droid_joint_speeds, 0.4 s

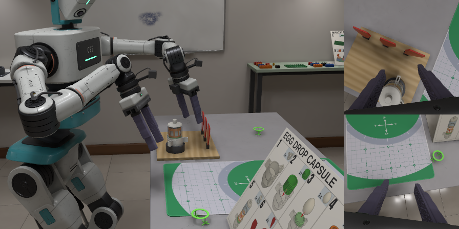R joints 60 56 -57 133 -121 97 68, 439 -225 166, 42 -1 -91, -3 -100 0, 60. L joints 86 20 -87 94 -109 101 118, 504 103 150, 22 23 -95, 71 -70 -1, 76. Torso joints 329. Base. Camera 715 -1294 589, -20 94 -29, 98 20 -1

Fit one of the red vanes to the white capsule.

[0.01, 0.00, 0.01, 0.00, 0.02, 0.01, 0.00, 0.53, 0.10, -0.35, -0.07, -0.92, 0.28, 0.10, 0.84, 0.41, -0.006, 0.000, 0.000, 0.000]
